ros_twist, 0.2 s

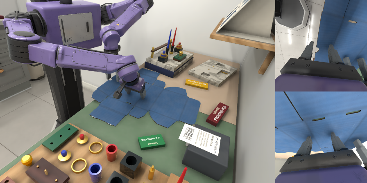R 572 -21 20, -11 49 -86, -97 -23 0, 64. L 406 -5 28, 9 2 -100, 97 22 9, 50. Base. Camera 951 -529 466, -49 67 -57, 77 63 8

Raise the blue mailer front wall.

right_twist: {linear: {x: 0.000, y: 0.000, z: 0.000}, angular: {x: 0.00, y: 0.00, z: 0.00}}
right_gripper: {position: 0.066}
left_twist: {linear: {x: 0.038, y: 0.036, z: -0.009}, angular: {x: -0.01, y: 0.02, z: 0.00}}
left_gripper: {position: 0.050}
cmd_vel: {linear: {x: 0.000, y: 0.000}, angular: {z: 0.00}}
